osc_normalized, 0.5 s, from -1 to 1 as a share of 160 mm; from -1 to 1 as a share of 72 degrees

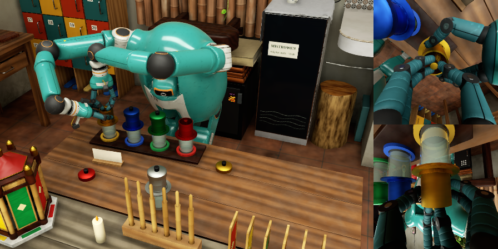R 366 -141 888, -80 29 -52, -34 -94 -1, 48, tips 0 -33 145, 12 33 146, -12 32 146. L 364 -142 922, 1 -1 -100, 75 -66 1, 3, tips 0 11 144, 12 -9 146, -12 -9 146. Base. Camera 1423 823 1723, -74 -41 -54, -47 88 -2

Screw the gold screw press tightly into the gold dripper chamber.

[0.000, 0.000, 0.000, 0.000, 0.000, 0.000, 0.46, 0.000, 0.000, 0.000, 0.000, 0.000, 0.000, 0.000, 0.000, 0.000, -0.021, -0.007, -0.001, 0.007, -0.012, -0.785, 1.00, 0.000, -0.043, -0.031, 0.000, 0.032, -0.019, 0.000, 0.032, -0.019, 0.000, 0.000, 0.000]
